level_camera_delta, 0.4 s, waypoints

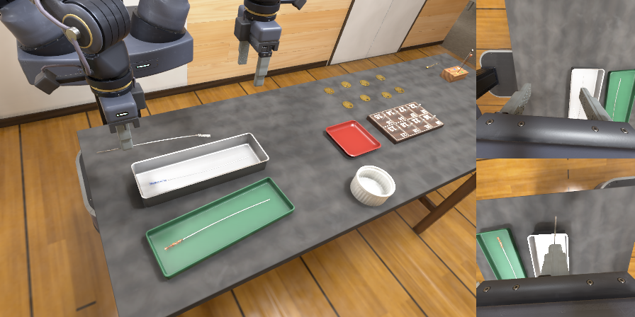R -163 421 398, 3 100 -5, -46 5 89, 0. L 72 360 599, 0 100 0, 38 0 -92, 80. Camera 551, 9 74 67, 99 -12 0

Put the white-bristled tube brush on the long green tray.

R613501396480491489501
